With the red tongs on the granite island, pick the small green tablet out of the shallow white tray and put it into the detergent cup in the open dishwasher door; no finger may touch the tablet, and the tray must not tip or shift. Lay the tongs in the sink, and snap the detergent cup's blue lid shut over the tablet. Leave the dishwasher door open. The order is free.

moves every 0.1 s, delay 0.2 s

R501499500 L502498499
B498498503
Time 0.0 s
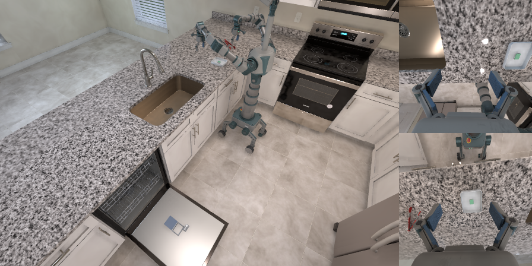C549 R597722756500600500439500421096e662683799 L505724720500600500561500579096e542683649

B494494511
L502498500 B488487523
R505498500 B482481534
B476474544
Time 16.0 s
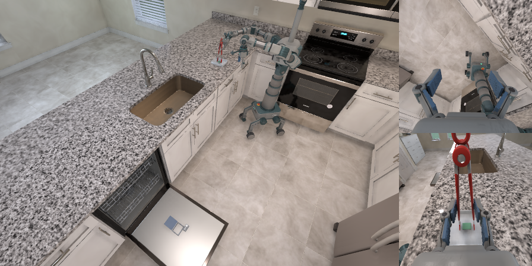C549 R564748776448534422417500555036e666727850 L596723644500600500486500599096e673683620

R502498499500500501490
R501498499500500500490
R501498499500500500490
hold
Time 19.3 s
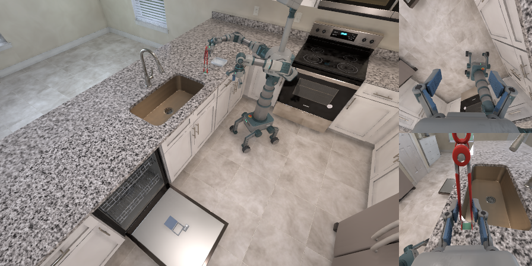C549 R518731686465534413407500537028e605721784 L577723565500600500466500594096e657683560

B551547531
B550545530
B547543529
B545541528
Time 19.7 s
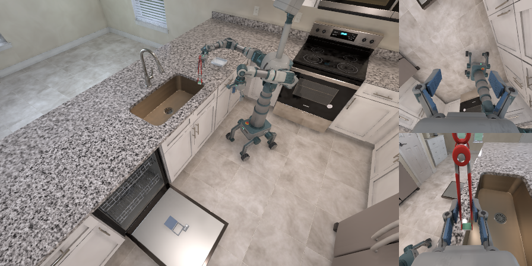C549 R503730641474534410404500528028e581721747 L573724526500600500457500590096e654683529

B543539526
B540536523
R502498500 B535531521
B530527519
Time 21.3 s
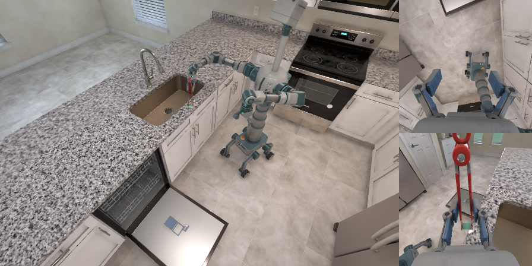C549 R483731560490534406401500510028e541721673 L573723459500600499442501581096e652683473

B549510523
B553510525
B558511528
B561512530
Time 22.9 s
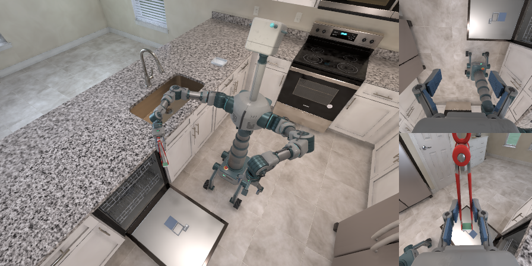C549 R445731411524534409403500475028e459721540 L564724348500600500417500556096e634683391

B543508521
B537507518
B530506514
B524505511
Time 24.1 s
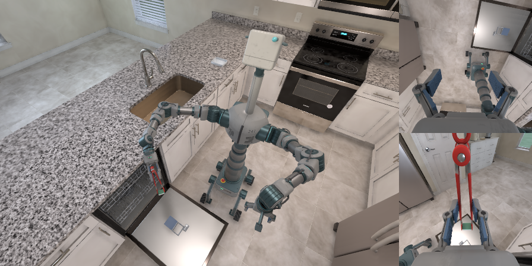C549 R444730368533534412406500465028e443721493 L569723317500600500412500547096e633683365

hold
hold
hold
hold
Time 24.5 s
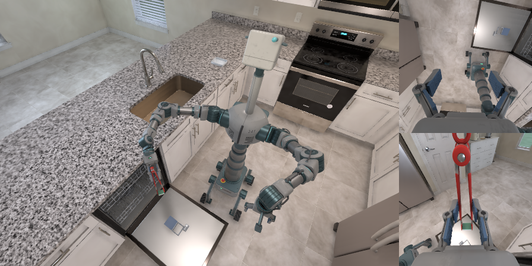C549 R444730367533534412406500465028e443721493 L569723317500600500412500547096e633683365

R511501502500493500500
R522505504500486500500
R530516506500482500500
R532529507500484500500
R520545504500498499500
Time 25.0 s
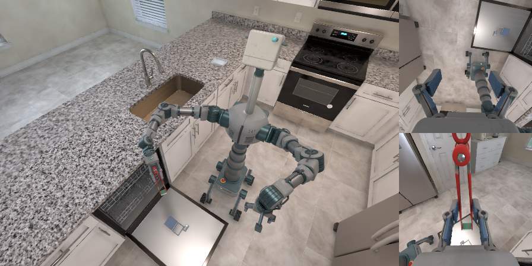C549 R448732368542534416410500456028e443722491 L569723317500600500412500547096e633683364

R505557501500513500500
R496562500500521500500
R494562501500523500500e500509506
R494562501500523500500
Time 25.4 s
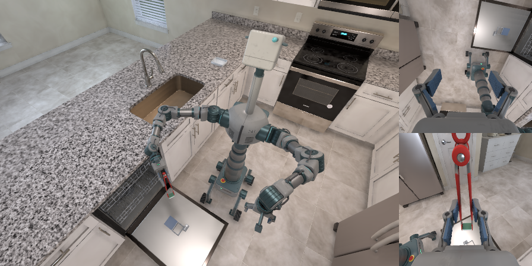C549 R456751369545534417412500452028e443730493 L569724316500600500412500547096e633683364

R494561500500523500500
R494562499500524501500
R493562501501524501500
R493562501501524500500e503514463
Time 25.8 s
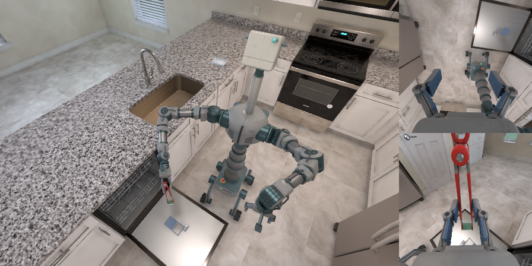C549 R453779368515533407401500484028e443734494 L569723317500600500412500547096e633683365

R493563501501524500500e507525459
R494562501500523501500e511534458
R495562501500523501500e516540457
R495562500500524500500e522545458
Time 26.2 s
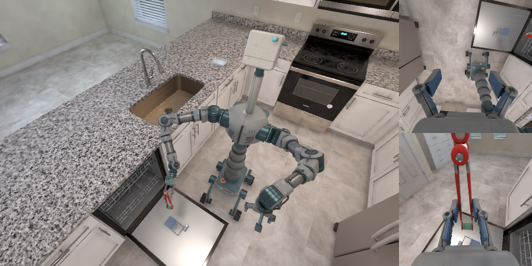C549 R450807368481534408402500520028e444741480 L569723317500600500412500547096e633683365

R495560500500524500500e528547460
R496556501500522500500e532547464
R496550501500520500500e535543469
R498538501500516500500
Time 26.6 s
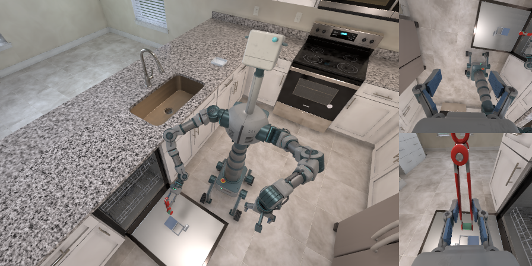C549 R447836368451534420415500552028e453760463 L569723317500600500412500547096e633683365

R499524501500511500500
R500510501
R500500501499502500500
hold
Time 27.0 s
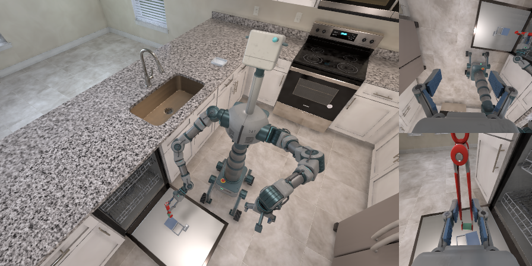C549 R445855368434535434429500571028e466775453 L569723316500600500412500547096e633683365

R500498500
hold
hold
R501499501 L501501501e496507496
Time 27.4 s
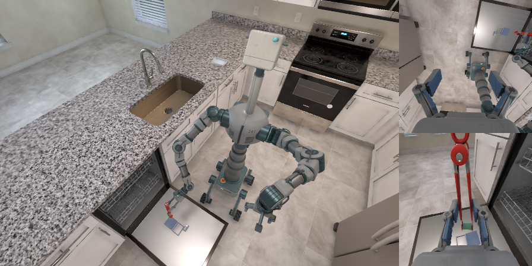C549 R445855368433534435431500572028e466776453 L569723317500600500412500547096e633683365

R501504501e501511504 L501505501e498518491
R501510501e501520508 L501511501e499528488
R501516501e500526508 L501516501e498534487
R501520501e499530508 L501520500e497538487
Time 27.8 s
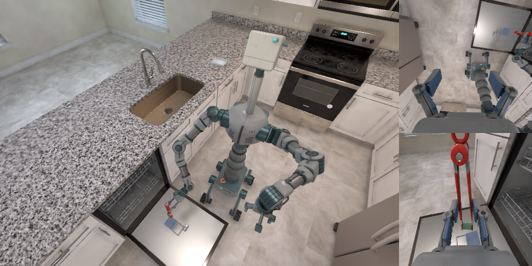C549 R445857368433534435431500572028e467778454 L569725317500600500412500547096e634686363

R501523502500500500500e500533507 L500524501501500500500e497541487
R501527502e503534506 L500528501e498542487
R501525501e503532504 L501526501e498538488
R501522501e501529503 L501522501e497534490
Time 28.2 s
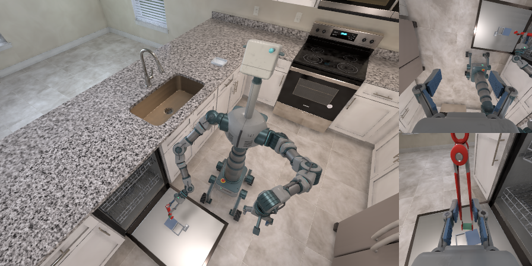C549 R445867369433535435431500572028e466790458 L569734316500600500412500547096e635702358

R500518501500499500500e499526503 L501520501e496531492
R500517502e498524503 L501519502500500499500e495529492
R501518501500500500500e500525502 L500519502e495529492
R501519501e500526501 L500519501e495529492
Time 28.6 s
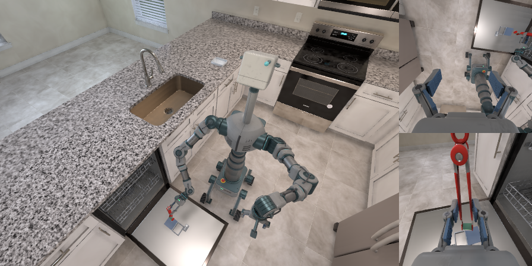C549 R445878369433535435430500572028e466803460 L569746316500600500412500547096e636717354

R501519501e499526502 L501519500e496530492
R501519501e499526502 L501519501e496530492
R501519501e500527502 L501520502e496530492
R500518501e500526502 L501519502e496529492
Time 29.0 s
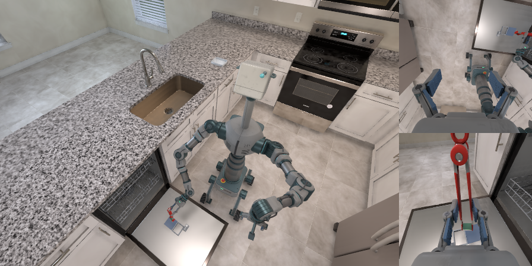C549 R445887369433535435430500572028e465814461 L569755316501600500412501547096e635730350

R500517501e499525502 L501518501e496526493
R501517500e499525502 L500517501e497522494
R501517500e499526502 L500517502e498521494
R500517500e499527503 L501518502e499521494
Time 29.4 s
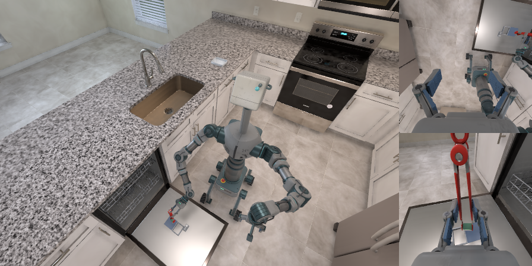C549 R446896369433535435430500572028e464825463 L569764316501600500412501547096e635742347

R500518501e500529504 L502519501e500522494
R500516500e500528504 L501516501e499521494
R500512499e499526504 L501512503e498519494
R500506499e499521504 L501506503e498514496
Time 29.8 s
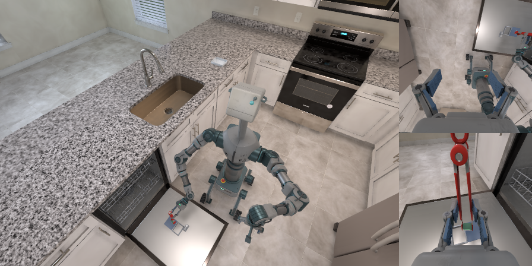C549 R445905369433535435430500572028e464837465 L569773316501600500412501547096e636751345

R500500499499500501500e502514504 L501501502499500501500
R499496500e504506501 L501497502
hold
hold
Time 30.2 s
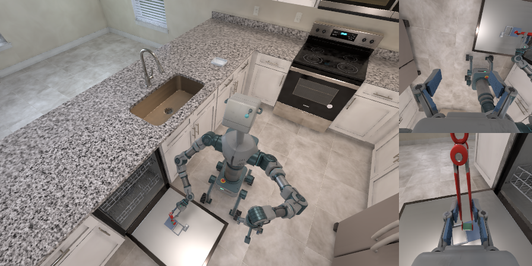C549 R445908368433535435430500572028e463846468 L569777316500600500412500547096e637757343

hold
hold
hold
R508507496500499500500 L501499502
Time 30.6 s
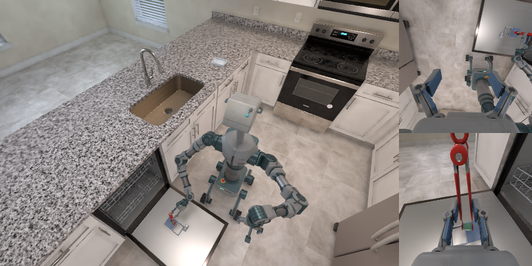C549 R445908368433534434430500572028e463846468 L569776316500600499412500547096e637757343

R516517491500497500500
R521523488500497500500
R521525488500497500500
R516527491500497500500
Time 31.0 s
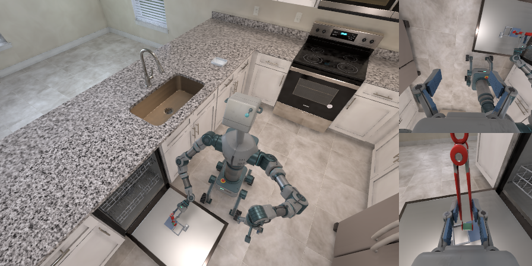C549 R448912366434534433429500570028e466848466 L570776317500600499412500547096e637757343

R510527495
R505525499500499499500
R502523501
R501517501
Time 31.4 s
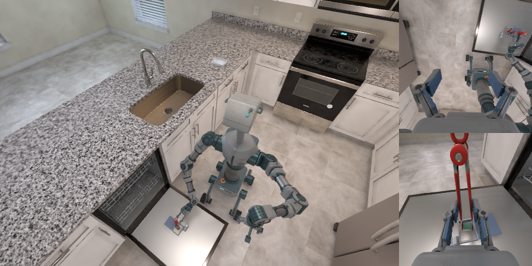C549 R455925361436534431426500568028e476854458 L570776317500600499412500547096e637757343

R501511501
R500504501
hold
hold
